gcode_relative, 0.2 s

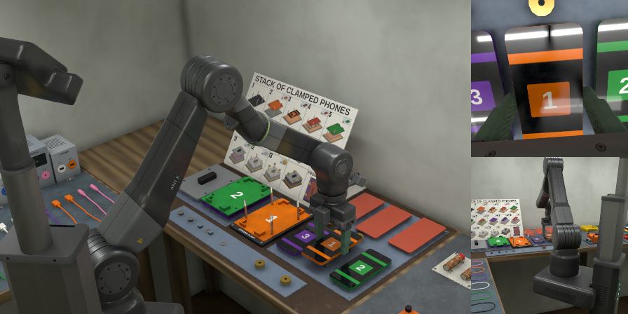R 381 -461 44, 0 0 -100, -66 -75 0, 71. Camera -1004 -496 1038, 87 16 -47, 15 -99 -7

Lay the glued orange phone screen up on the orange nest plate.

G91 G1 X3.4 Y3.9 Z32.9 A0.0 B0.0 C0.0 S61.1
